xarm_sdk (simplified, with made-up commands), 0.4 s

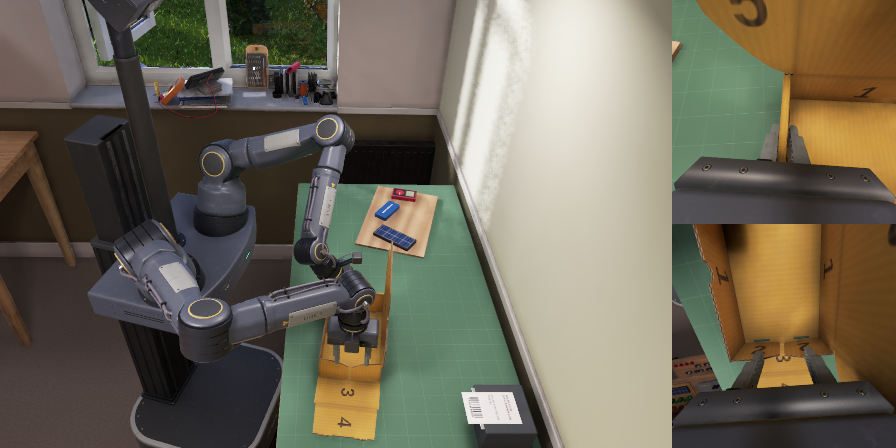R 545 -199 79, 1 0 -100, 98 18 1, 58. L 512 22 34, 56 16 -81, 15 -98 -9, 13. Base. Camera 688 -942 1078, -19 76 -62, 96 27 2
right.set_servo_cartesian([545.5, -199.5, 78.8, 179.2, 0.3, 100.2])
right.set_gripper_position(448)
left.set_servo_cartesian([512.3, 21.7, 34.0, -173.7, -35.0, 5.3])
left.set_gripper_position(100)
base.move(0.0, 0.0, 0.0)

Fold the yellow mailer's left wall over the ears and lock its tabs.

right.set_servo_cartesian([546.3, -200.1, 61.4, 180.2, -0.3, 100.4])
right.set_gripper_position(469)
left.set_servo_cartesian([512.9, 19.8, 32.3, -179.7, -35.0, 8.7])
left.set_gripper_position(47)
base.move(0.0, 0.3, 0.0)
